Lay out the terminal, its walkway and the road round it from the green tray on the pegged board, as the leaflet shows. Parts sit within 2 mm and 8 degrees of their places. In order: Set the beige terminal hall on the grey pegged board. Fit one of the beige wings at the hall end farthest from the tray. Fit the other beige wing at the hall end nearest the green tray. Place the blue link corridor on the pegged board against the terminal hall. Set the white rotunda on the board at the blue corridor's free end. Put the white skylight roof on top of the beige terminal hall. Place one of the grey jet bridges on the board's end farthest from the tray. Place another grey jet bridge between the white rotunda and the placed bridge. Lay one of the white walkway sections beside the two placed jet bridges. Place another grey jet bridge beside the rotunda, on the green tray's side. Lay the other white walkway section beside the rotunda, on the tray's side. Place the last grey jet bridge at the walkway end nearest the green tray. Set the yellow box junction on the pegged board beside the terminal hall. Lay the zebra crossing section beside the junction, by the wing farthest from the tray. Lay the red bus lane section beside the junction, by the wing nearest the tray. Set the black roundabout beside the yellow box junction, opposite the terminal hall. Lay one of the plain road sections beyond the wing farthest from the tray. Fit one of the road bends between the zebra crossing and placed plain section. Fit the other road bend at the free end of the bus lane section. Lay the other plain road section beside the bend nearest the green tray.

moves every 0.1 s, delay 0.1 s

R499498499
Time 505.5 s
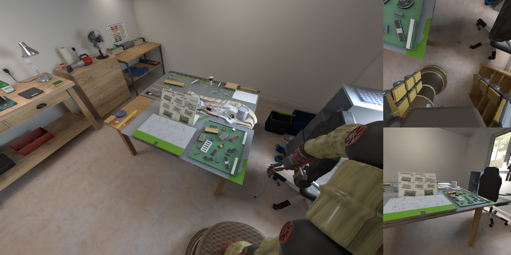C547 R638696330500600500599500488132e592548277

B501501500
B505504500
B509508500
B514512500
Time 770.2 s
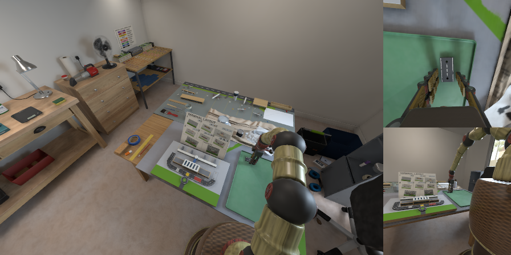C547 R632752389500600500531500595049e599608322

R499498499
hold
hold
hold
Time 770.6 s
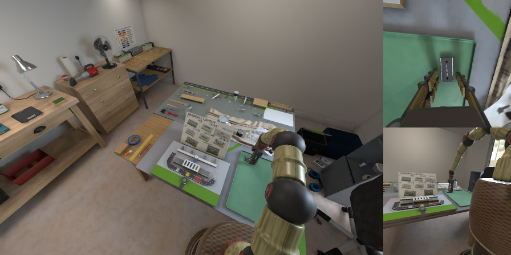C547 R632752389500600500531500595045e599607322

hold
hold
hold
hold
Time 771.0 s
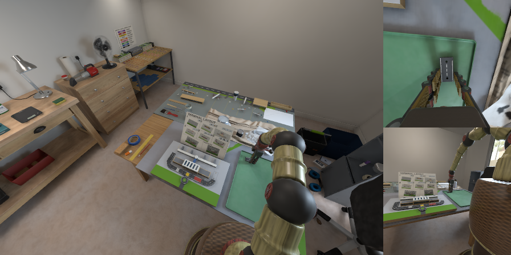C547 R632752389500600500531500595035e599607322

hold
R499484499
R497470498500498500500
R489461493500492500500
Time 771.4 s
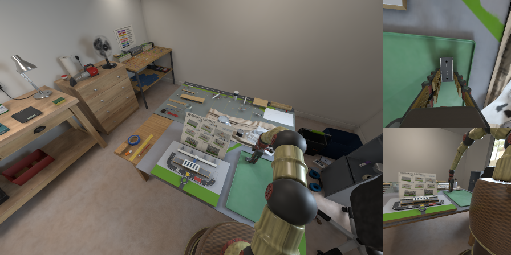C547 R632749388500600500531500595035e598606321

R480465486500486500500
R474474483500483500500
R472484482499483501500
R477493485499486501500
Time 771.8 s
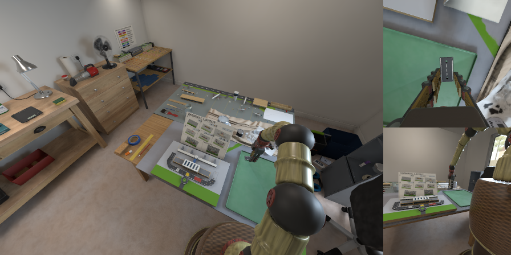C547 R624736384501600501511499599035e594592317

R483497489499490500500
R485499490500491500500
R482498489500490500500
R475498484500487501500
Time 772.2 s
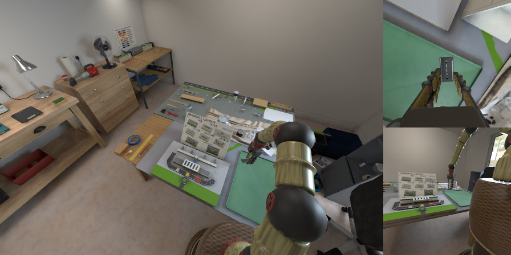C547 R616735379501600500495500600035e589587314

R468498482500483501500
R464498481500481500500
R463498482499480500500
R463498484500481500500
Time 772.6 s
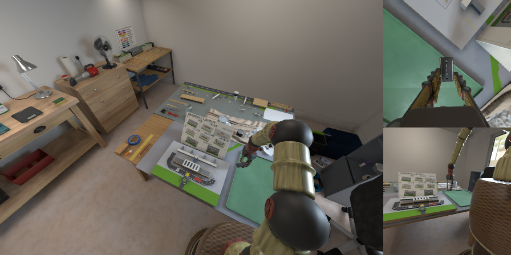C547 R603735372501600501470500595035e583582312

R463499485500481501500
R463499486500481501500
R463499487499481501500
R462498488500481500500
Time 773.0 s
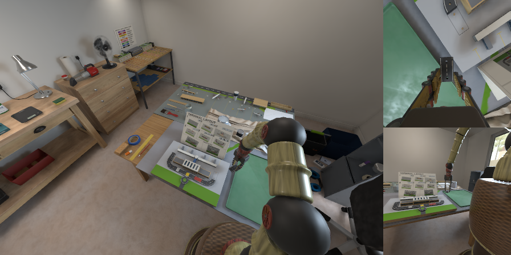C547 R587735366500600500444500583035e575578310

R462498490500481500500
R462498491500481501500
R461499491500481501500
R461500492500481501500
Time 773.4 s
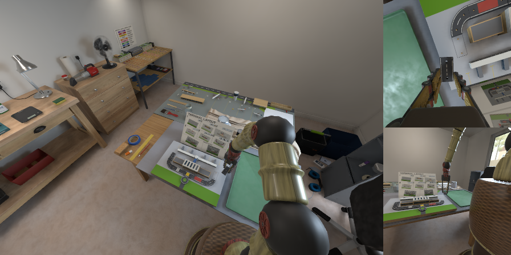C547 R571735362501600500423500564035e566575309

R461502493500482501500
R465508493500487501500
R472514494500492501500
R485518496
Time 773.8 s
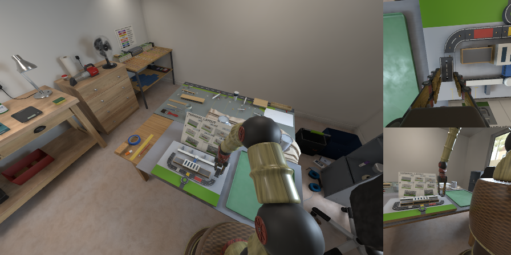C547 R555738360501600500411501545035e556575309

R496517499
R501510499
hold
hold
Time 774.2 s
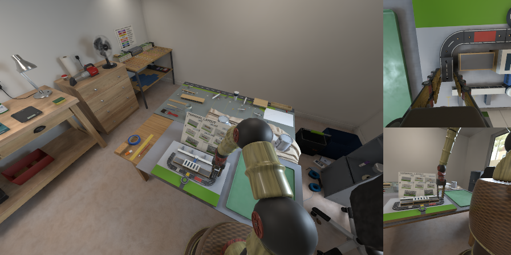C547 R552744359500600500410500544035e554580312

hold
hold
R501499500
hold
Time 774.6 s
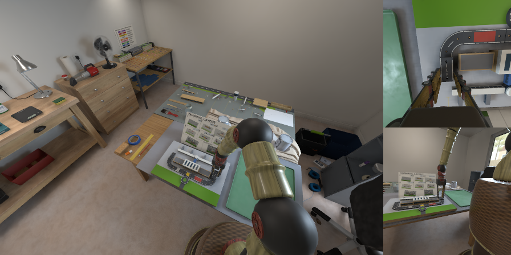C547 R552744359500600500410500544035e554580312

hold
R502498499
R503499499
R502499499
hold
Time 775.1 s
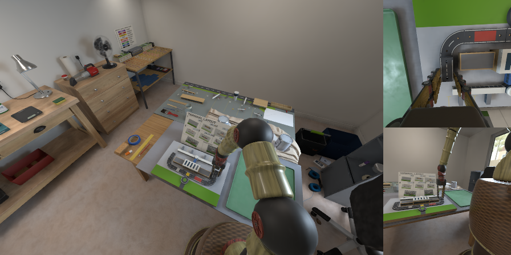C547 R553744359500600500410500544035e554581312

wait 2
R501499499
R501500499
R501501499
R501501499
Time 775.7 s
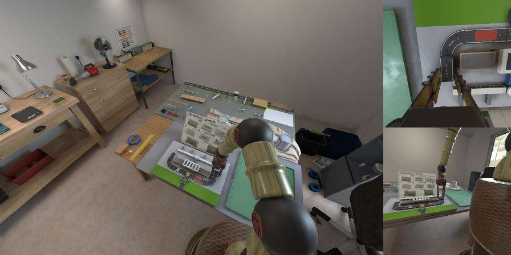C547 R553745359500600500410500544035e554581312

R501501499
R501502499
R500502499
R500502499
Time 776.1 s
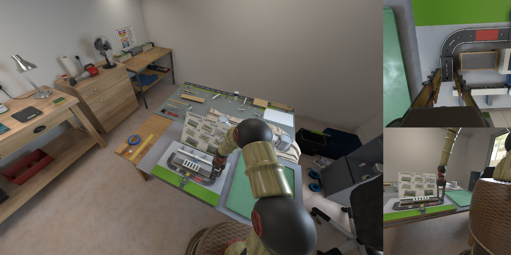C547 R553746359500600500410500544035e554582313

R501502499
R501502499
R501502499
R501501499
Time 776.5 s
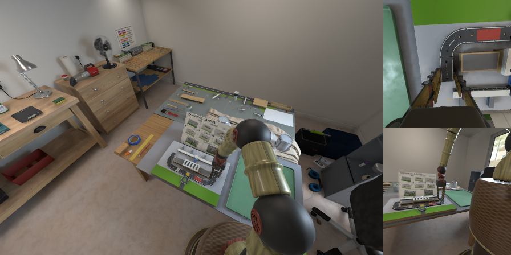C547 R553748359500600500410500544035e554583314

R501500499501500500500
hold
hold
R501498499500500500500
hold
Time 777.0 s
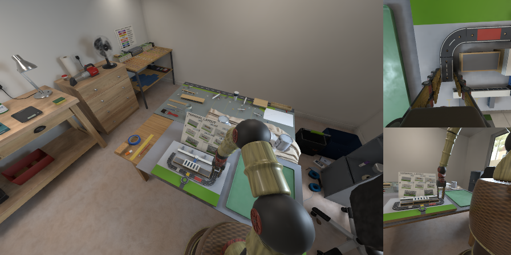C547 R553748360500600500410500544035e554583314

hold
hold
R501499499500500500510
R501499499500500500509
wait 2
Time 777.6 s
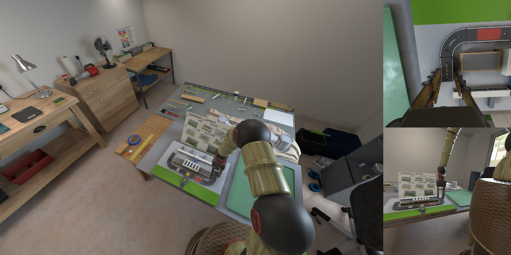C547 R553748359500600500410500544035e554583314

hold
R500498499
hold
hold
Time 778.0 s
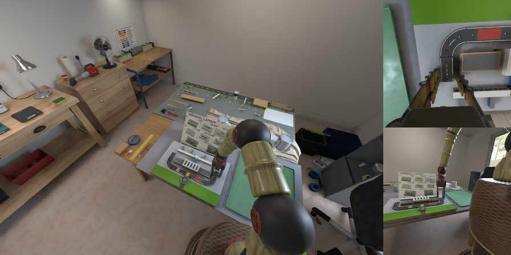C547 R553748359500600500410500544044e554583314

R501486499
R501471499501500500500
R500456499
R498449497500500500540
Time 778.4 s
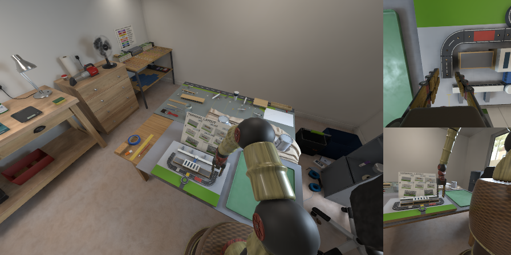C547 R553740359500600501410500544044e554579311

R491447496500500500540
R482450493499500500540
R470457489499500500540
R462464486499500500540
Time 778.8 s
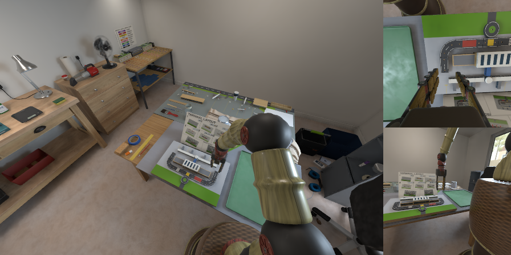C547 R547719357500600502410500544052e552564299

R460471485499500500540
R462476486499500501540
R470483488499499501538
R479488492
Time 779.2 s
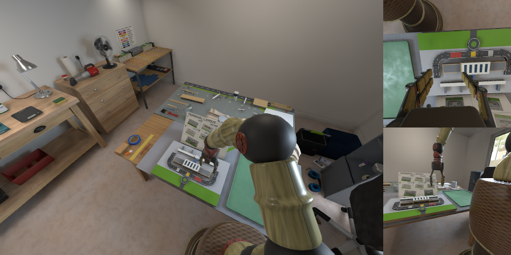C547 R531708352501600501410500544086e545555289

R490493495
hold
hold
hold
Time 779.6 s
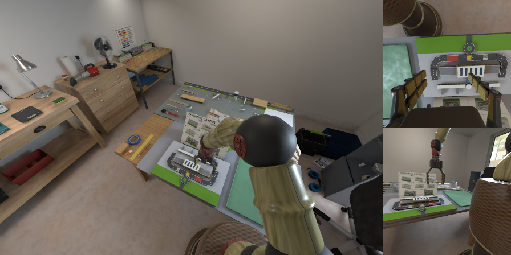C547 R527706350500600501410500544110e543554286

hold
hold
hold
hold
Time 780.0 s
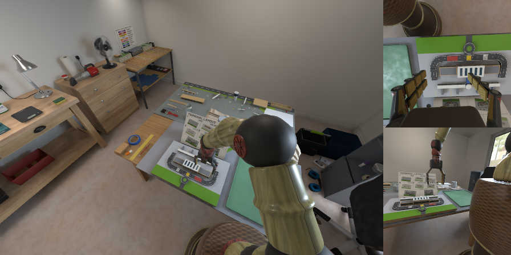C547 R527706350500600501410500544111e543554287

hold
hold
hold
hold
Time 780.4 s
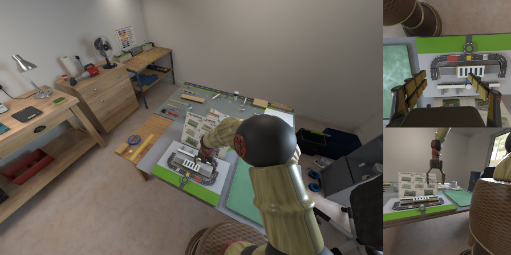C547 R527706350500600501410500544111e543554287

done
